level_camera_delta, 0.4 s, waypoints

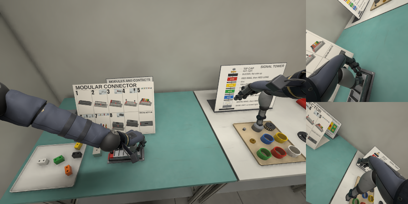R 326 319 310, 0 100 0, -10 0 99, 96, tips 15 -12 123, 21 106 124, 4 106 125, -13 107 122, -28 104 102. L -72 596 309, 0 100 0, -63 0 -77, 19, tips 15 -30 125, 24 -64 125, 7 -64 125, -10 -40 66, -21 -39 60. Base. Head -6 43. Camera 654, 0 68 73, 100 0 0

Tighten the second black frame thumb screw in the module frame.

R499499500500500500500 L499501499500405500500t500500500m500500500r500500500l500500500 B500500500
